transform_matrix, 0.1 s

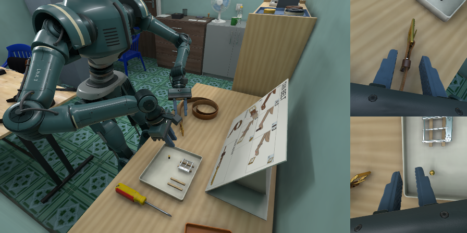R 463 -234 75, 34 19 -92, 12 -98 -16, 21. L 426 -45 60, 34 -68 -65, -89 -45 0, 34. Base. Camera 650 -655 568, -30 72 -63, 92 38 -1
right matrix: 0.934 0.120 0.336 0.463 0.057 -0.980 0.190 -0.234 0.352 -0.158 -0.923 0.075; gripper: 0.021
left matrix: 0.291 -0.892 0.345 0.426 -0.578 -0.451 -0.680 -0.045 0.762 -0.001 -0.648 0.060; gripper: 0.034
base: 0.000 0.000 0.000

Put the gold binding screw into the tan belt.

right matrix: 0.836 0.353 0.419 0.463 0.292 -0.934 0.204 -0.257 0.464 -0.048 -0.885 0.071
left matrix: 0.350 -0.892 0.285 0.431 -0.692 -0.451 -0.563 -0.055 0.631 0.000 -0.776 0.059
